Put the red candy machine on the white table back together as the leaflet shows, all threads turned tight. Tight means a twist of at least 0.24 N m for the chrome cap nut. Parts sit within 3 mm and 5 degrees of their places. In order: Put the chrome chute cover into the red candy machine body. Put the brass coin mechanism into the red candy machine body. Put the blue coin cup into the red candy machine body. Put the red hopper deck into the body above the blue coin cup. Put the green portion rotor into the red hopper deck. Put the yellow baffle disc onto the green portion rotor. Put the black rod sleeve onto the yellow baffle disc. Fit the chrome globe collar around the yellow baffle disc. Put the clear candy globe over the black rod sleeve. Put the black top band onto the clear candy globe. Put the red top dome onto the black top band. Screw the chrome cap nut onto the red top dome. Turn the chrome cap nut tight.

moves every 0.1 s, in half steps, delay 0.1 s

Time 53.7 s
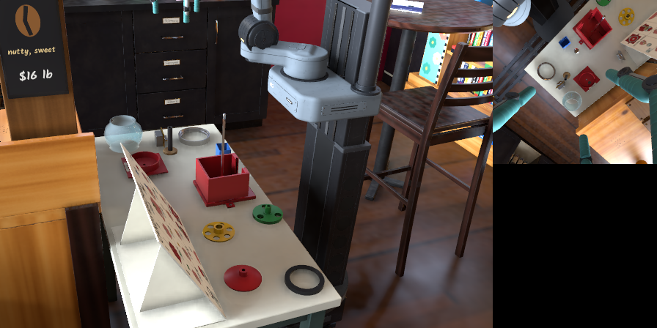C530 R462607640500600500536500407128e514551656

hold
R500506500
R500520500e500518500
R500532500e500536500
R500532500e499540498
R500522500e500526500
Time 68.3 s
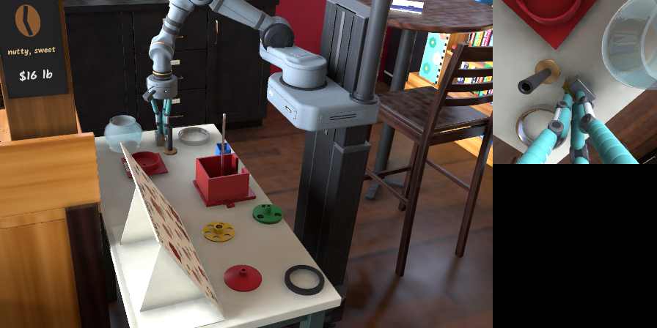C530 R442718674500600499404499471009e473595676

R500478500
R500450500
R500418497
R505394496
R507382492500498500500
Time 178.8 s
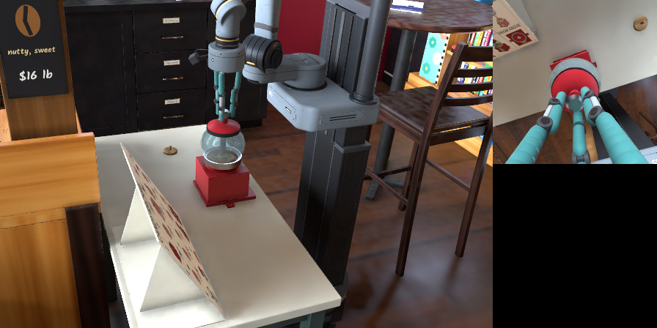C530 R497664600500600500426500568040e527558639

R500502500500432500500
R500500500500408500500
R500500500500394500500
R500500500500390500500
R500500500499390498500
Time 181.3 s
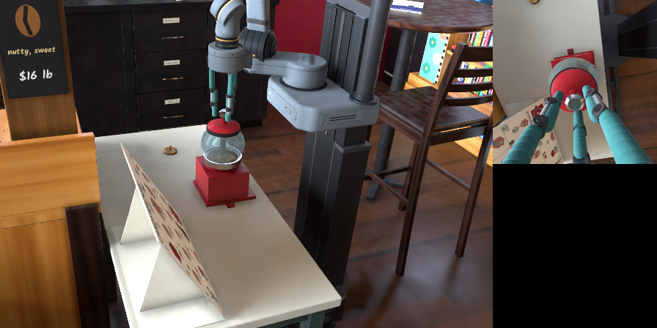C530 R497664600500600500533500595040e516559645

R500500500498400501500
R500500500500414500480
R500500500500448500500
R500500500500482500500
R500500500
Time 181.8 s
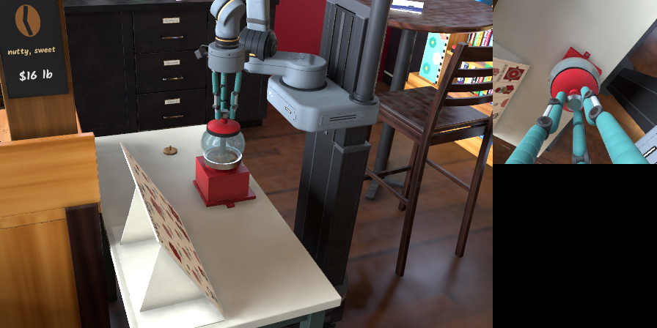C530 R497664600500600500481500598031e516559645

hold
hold
R502500499500504500500
R502500499500532500500
R502500499500566500500
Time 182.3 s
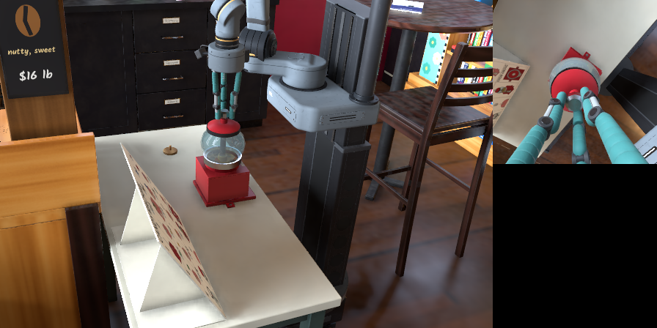C530 R497664600500600500498500600030e516559645

R500500500500590500500
R500500500500604500500
R500500500500610500500
R500500500500612500500
R500500500500612500500
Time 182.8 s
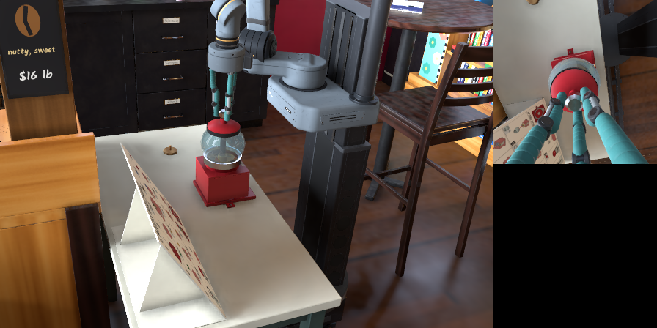C530 R497664600500600500577500564030e516559645

R500500500502612499500
R500500500502612499500
R500500500502610499500
R500500500502610499500e496500501
R500500500502612499500
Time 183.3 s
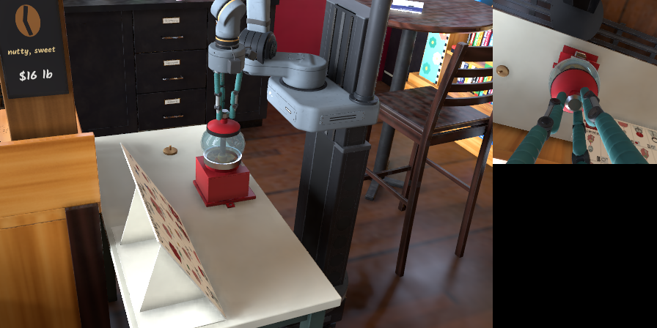C530 R497664600500600500590500456030e516559645

R500500500502612499500
R500500500502612499500
R500498500502610499500
R500498500500610497500
R500498500499612498500
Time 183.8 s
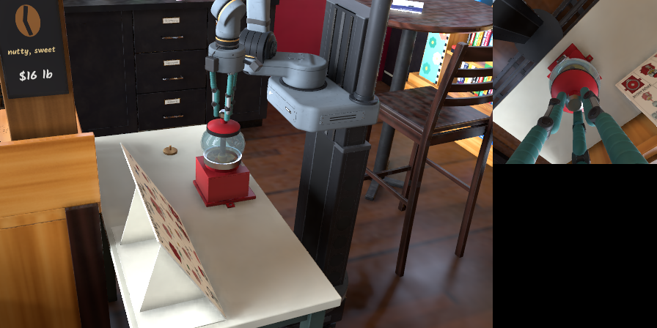C530 R497664600500600500505500400030e517558644

R500498500500612500500
R500498500502612499500
R500498500500612497500
R500498500499610498500e500500500
R500498500500610500500
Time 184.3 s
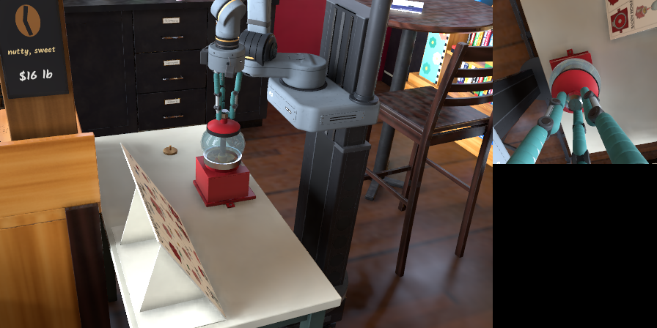C530 R497664600500600500422500438030e518558644

R500498500499612498500e497500500
R500498500499612498500
R500498500499610498500
R500498500499606498500
R500498500499580498500
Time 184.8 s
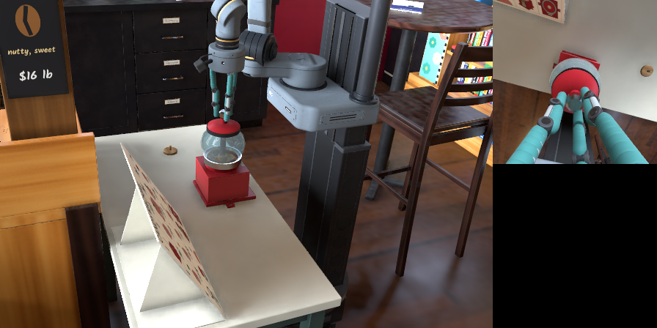C530 R497664600499600500410500543030e519558643

R500498500499550498500
R499496498499534498500e517502492
R499496498499530498500e535504483
R499496498500528500500e541504479
R499496498500524500500e534502479
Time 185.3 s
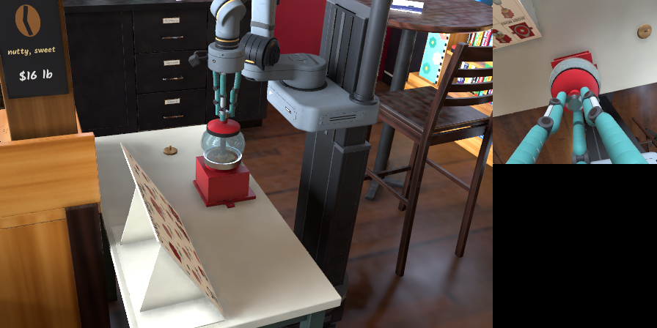C530 R497664600500600500428500569030e525558640

hold
hold
R500496500500500500500
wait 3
R499498498500500500510
R499498498500494500500
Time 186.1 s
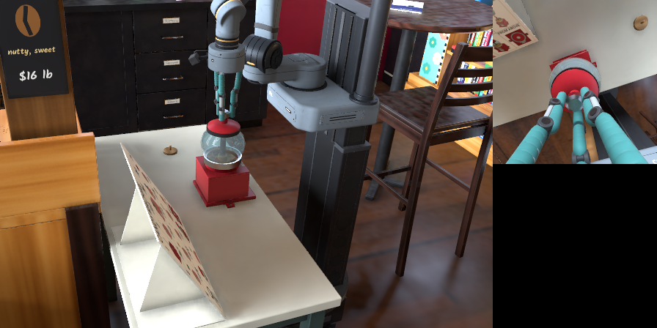C530 R497664600500600500431500572030e527559638

R499498498500464500500
R500498500500430500500
R500498500500406500500
R500500500500394500500
R500500500500390500500
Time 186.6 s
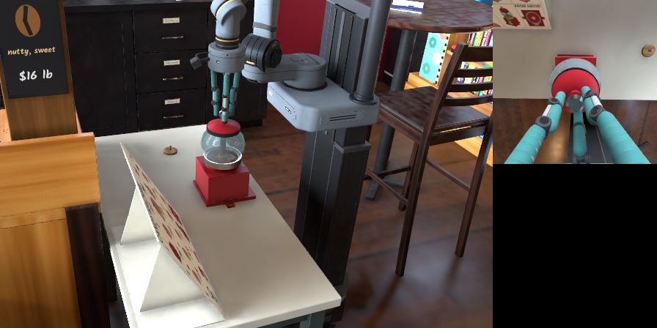C530 R497664599500600500401500513040e524558640

R501500502500390500500
R501500502499392498500
R500500500499394498500e469500516
R500502500500392500500e465500517
R500502503500390500500
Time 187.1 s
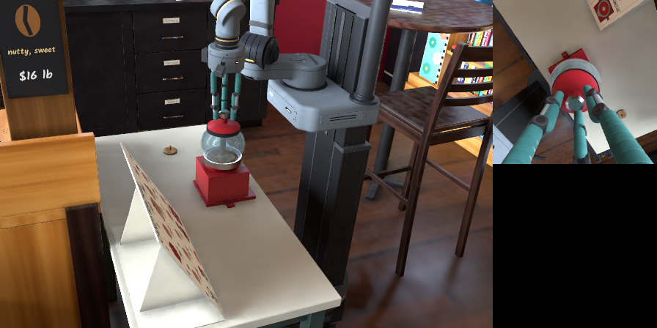C530 R497664600499600501438500422040e518558643

R501500502499390498500
R503500498499390498500
R499500498499388498500
R498500501499388498500
R500500500499390498500
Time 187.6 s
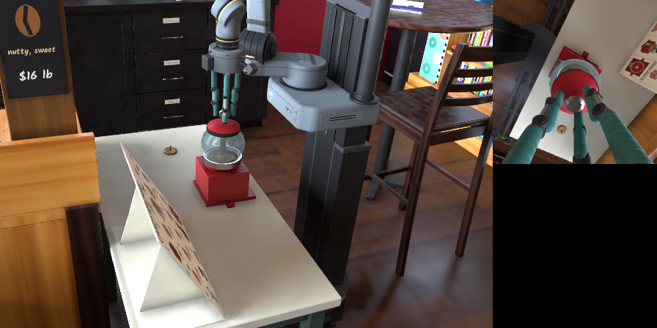C530 R497664600500600500538500407040e516558644

R502500499498390501500
R500500500498390501500
R500500500500388500500
R500500500500388500500
R500500500500390500500
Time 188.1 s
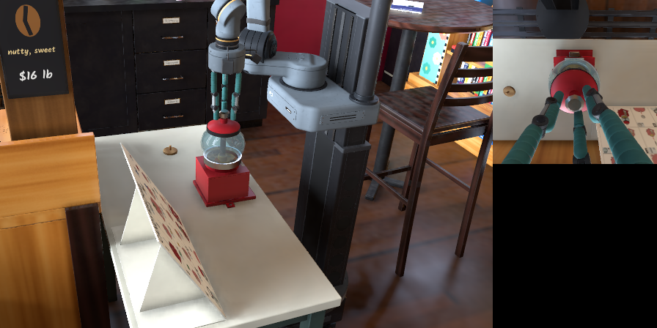C530 R497664600500600500599500487040e516559645

R500500500500390500500
R500500500500388500500
R500500500500388500500
R500500500500390500500
R500500500500390500500
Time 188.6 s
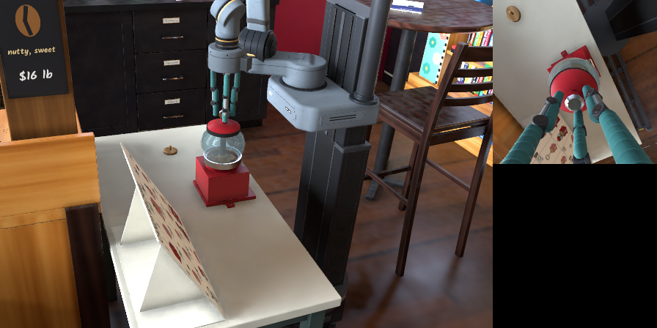C530 R497664600500600500560500580040e516559645

R500500500500390500500
R500500500498398501500
R500500500498414501480
R500500503500448500500
R500500500
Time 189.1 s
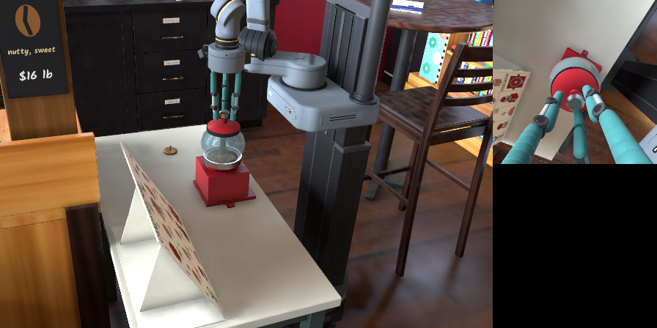C530 R497664600500600500482500598034e516559645

R499500498500498500500
hold
hold
R500500500500504500500
R500500500500532500500
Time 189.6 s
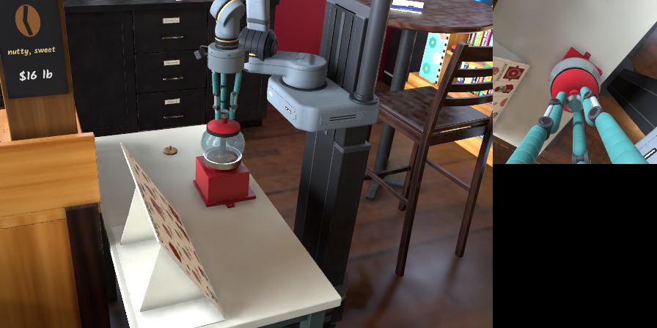C530 R497664600500600500482500598030e515559645

R502500499500566500500
R502500499500592500500
R502500499500606500500
R502500499502610499500
R502500499502610499500
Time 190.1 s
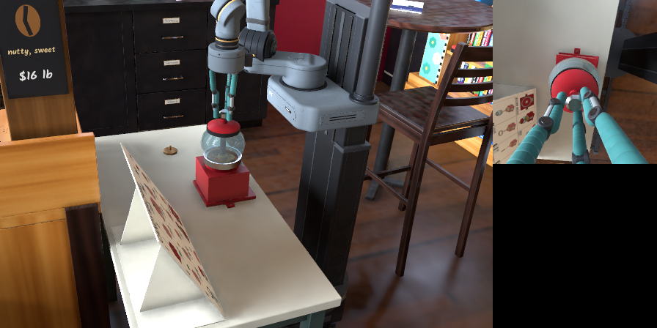C530 R497664600500600500553500585030e516559645

R502498499502610499500
R502498499502612499500
R502498499502612499500
R502498499502610499500e496502501
R502498499499610498500
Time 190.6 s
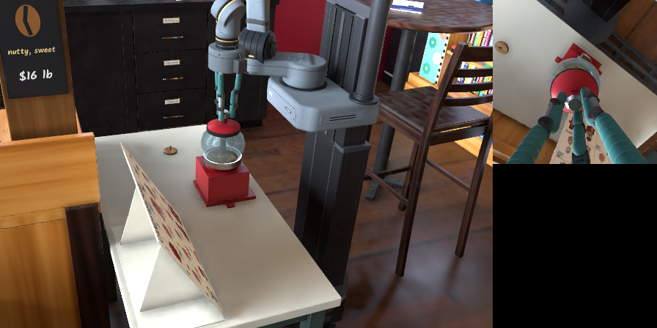C530 R497664600500600500599500485030e516559645

R502498499499612498500
R502498499499612498500
R502498499499610498500
R502498499499612498500
R502498499499612498500
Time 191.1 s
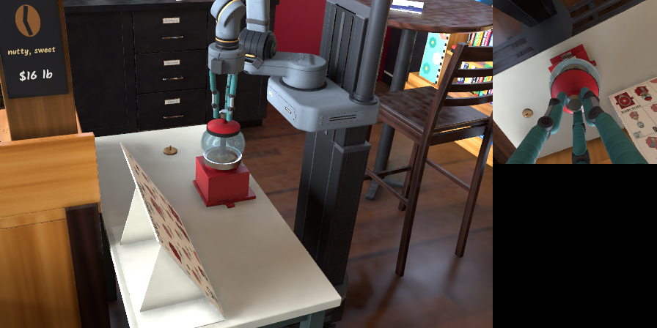C530 R497664600500600500546500411030e516559644

R502498499500612500500
R500498500500612500500
R500498500500612500500
R500498500500610500500
R500498500500610500500
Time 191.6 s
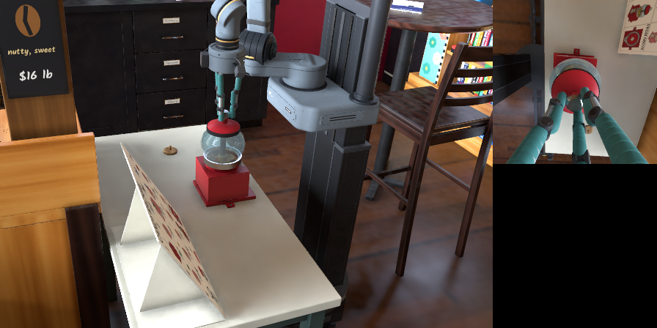C530 R497665600500600500445500417030e518558644

R500498500500612500500e497500502
R500496500500612500500
R500496500500610500500
R500496500500610500500
R500496500500608500500
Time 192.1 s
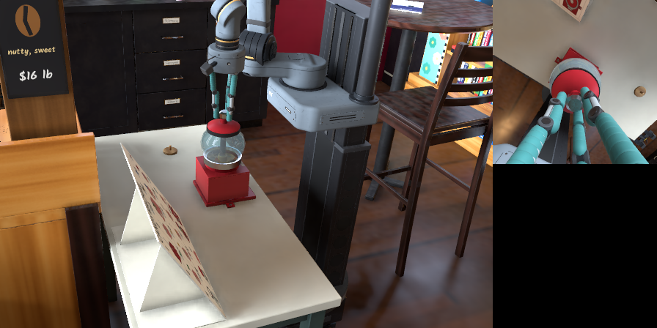C530 R497665600500600500400500507030e518558643

R500496500500580500500
R500496500500548500500
R499496498500534500500e518500491
R497496500500530500500e535502481
R497496500500530500500e545502476
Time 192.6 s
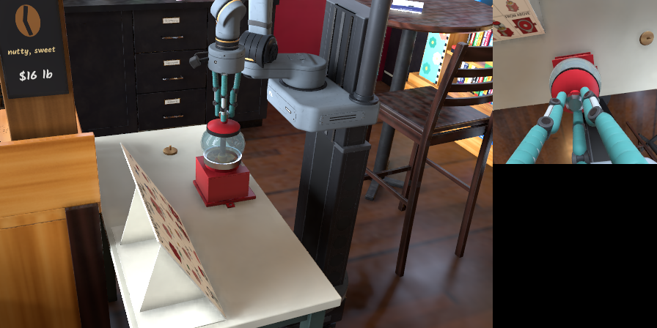C530 R497665600500600500423500564030e523558641

R500496500500524500500e537502479
R500496500500512500500
hold
hold
R500496500500498500510
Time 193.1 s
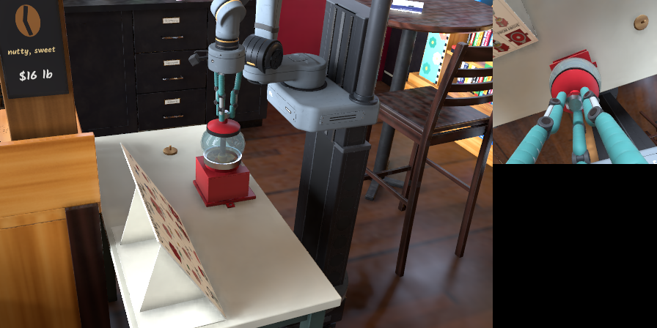C530 R497665600500600500431500572030e527559638

hold
R500498500500500500500
hold
R500502500500484500500
R500500500500452500500
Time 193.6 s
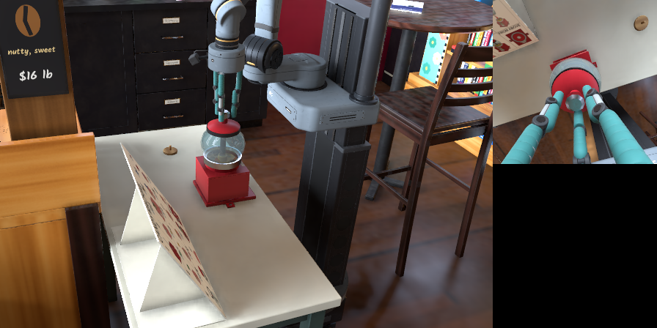C530 R497665599500600500427500568040e527558638

R500500500500422500500
R498500501500404500500e475498514
R500500500500394500500e461498522
R500500500500392500500e458500524
R501500502499392498500e466502521
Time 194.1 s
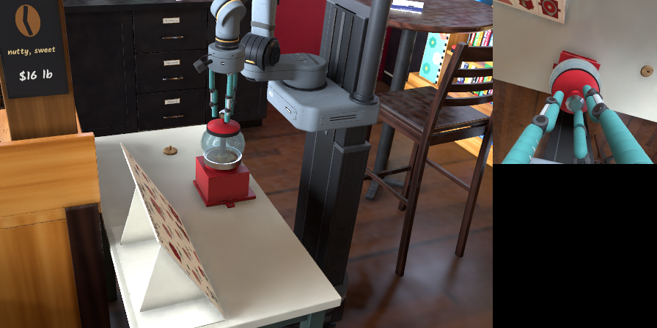C530 R497664599499600501400499496040e519558642

R501500502499392498500
R503500500499392498500
R500500497499392498500
R499500498499390498500
R498500501499390498500
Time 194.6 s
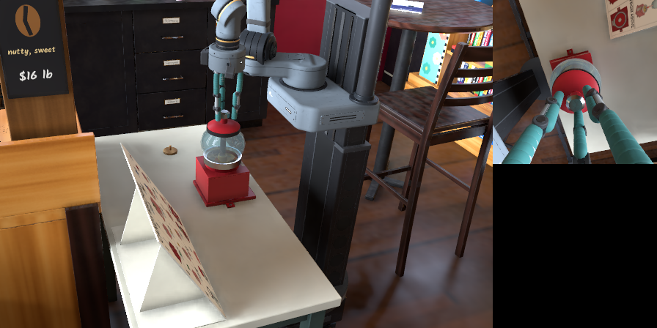C530 R497664599500600500462500408040e517559644

R501500502500392500500
R502500499498392501500
R500500500499392498500
R498500501500390500500
R500500500500392500500
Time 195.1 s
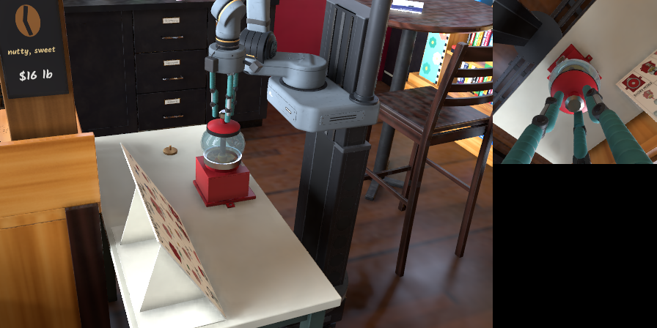C530 R497664600500600500560500420040e516559645

R500500500500392500500
R500500500500390500500
R500500500500390500500
R500500500500396500500
R500500500500408500500
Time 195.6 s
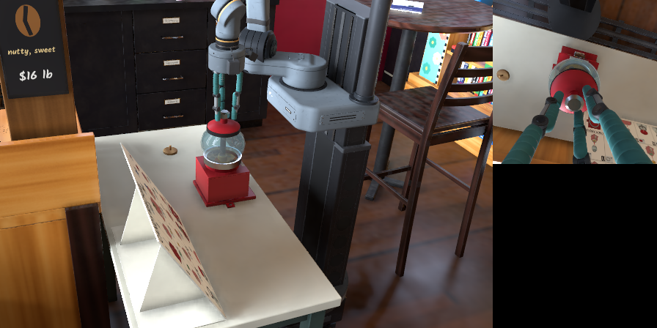C530 R497664600500600500600500510040e516559645

R500500500500432500476
R500500500500466500500
hold
hold
hold
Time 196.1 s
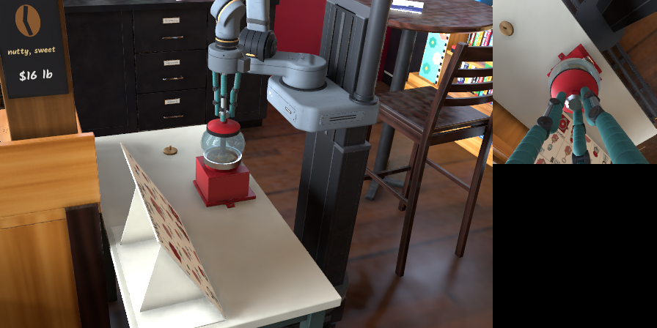C530 R497664600500600500591500540031e516559645

hold
hold
hold
R502500499500516500500
R502500499500550500500
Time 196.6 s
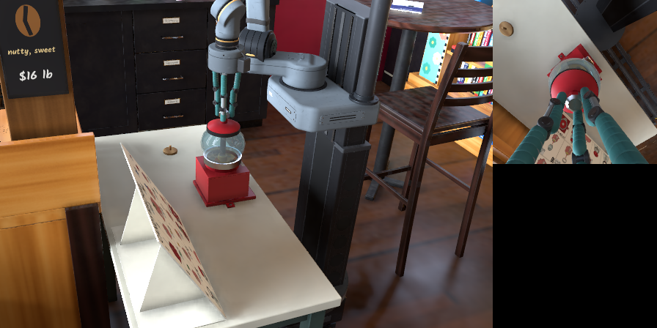C530 R497664600500600500592500539030e516559645

R502500499500582500500
R502500499500602500500
R502500499500612500500
R502500499499614498500
R502500499499614498500
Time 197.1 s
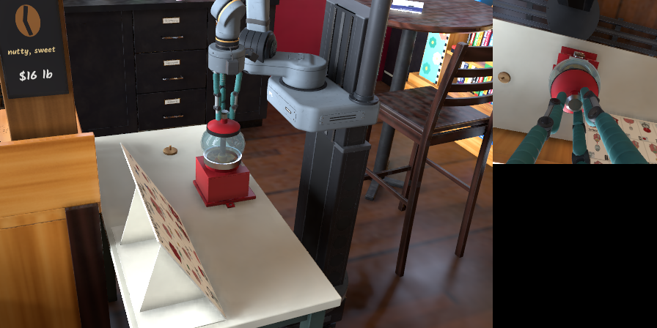C530 R497664600500600500590500456030e516559644

R502500499499614498500
R502500499499614498500e496500501
R502500499499614498500
R502500499499614498500
R502498499500614500500
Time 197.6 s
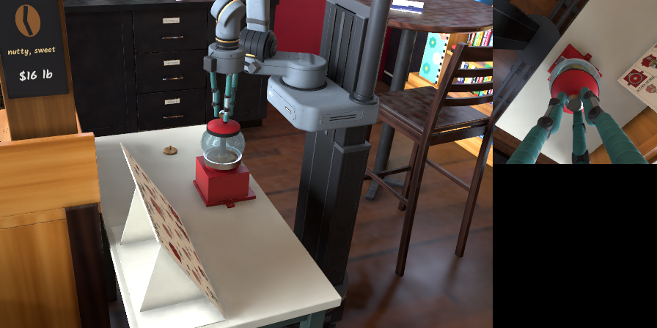C530 R497665600500600500504500400030e516558644

R502498499500612500500
R500498500500612500500
R500498500500614500500
R500498500500614500500
R500498500500608500500
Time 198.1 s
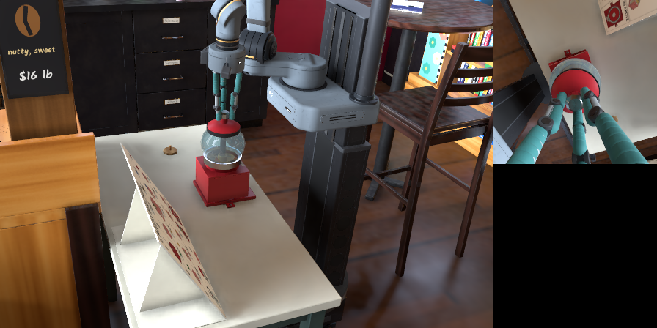C530 R497665600500600500415500448030e517558644

R500498500500598500500
R500498500500576500500
R500498500500540500500
hold
R500498497499506498500
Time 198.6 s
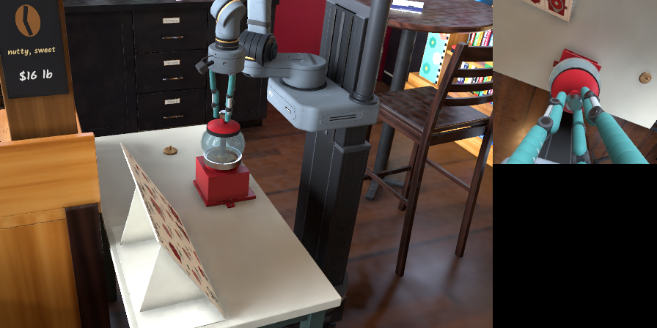C530 R497665600500600500400500508030e518558643

hold
hold
R499498498500520500500
R499498498500536500500
R499498498498544501500
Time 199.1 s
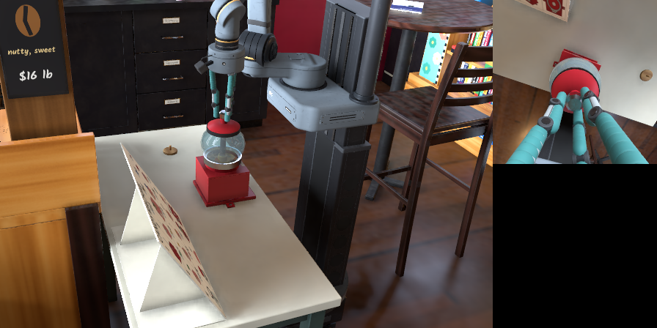C530 R497665600500600501402500520031e518558643

R499498498499542498500
R500498500499526498500
hold
hold
hold
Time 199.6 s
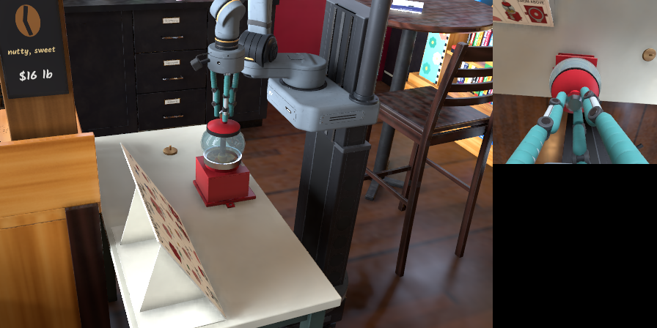C530 R497665600500600500407500538030e519558643

hold
hold
R500496500
hold
hold
R500496500500502500510
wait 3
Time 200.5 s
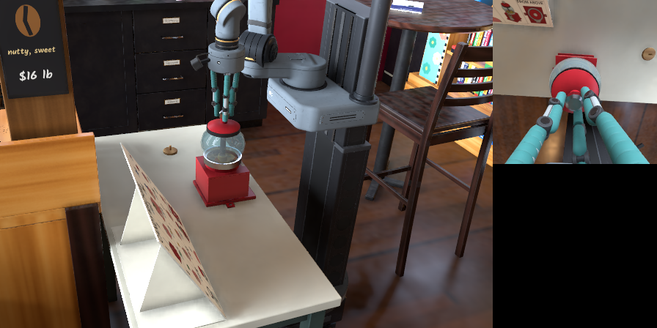C530 R497664600500600500408500539040e519558643

hold
hold
R500488500
R500468500
R505446504e508502534
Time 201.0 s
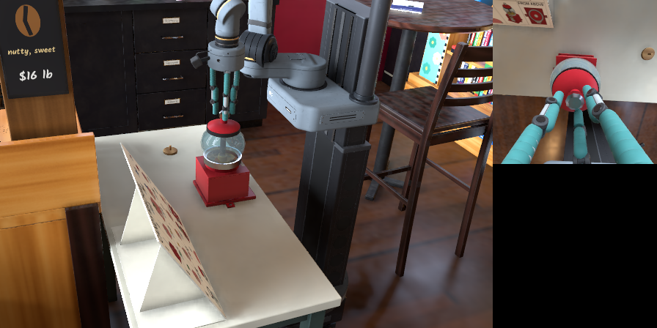C530 R497661600500600500408500539040e520558645

R513430508
R525428519500500500530
R540436530e513506560
R549454535e500504560
R547474535e491500547
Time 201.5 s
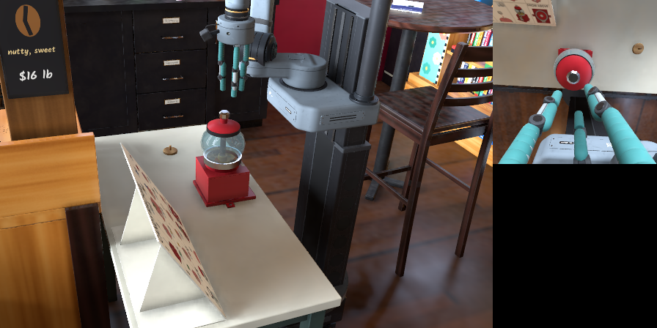C530 R506643606499600499408499539058e523559660

R534490525e490500530
hold
hold
hold
R501500502
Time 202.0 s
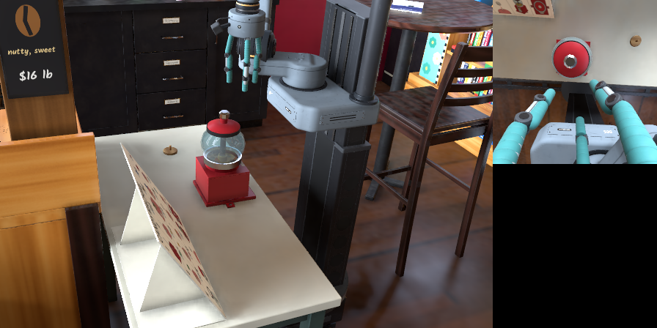C530 R509643608499600500408500539070e522559664

hold
hold
hold
hold
hold
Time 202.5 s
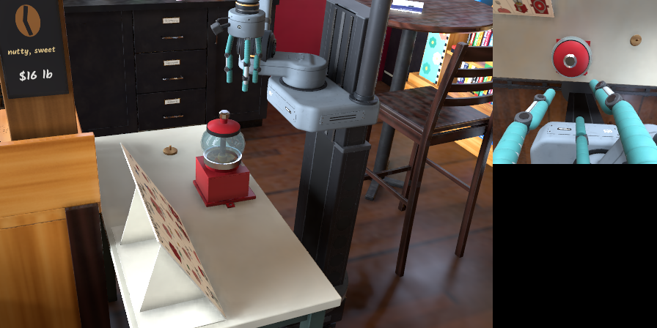C530 R509643609500600500408500539070e522559665

hold
hold
hold
hold
hold
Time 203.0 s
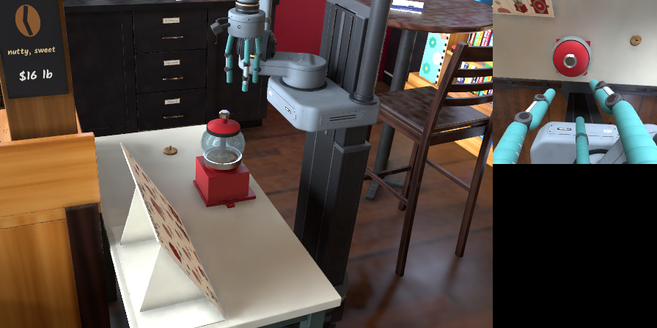C530 R509643609500600500408500539070e522559665

done
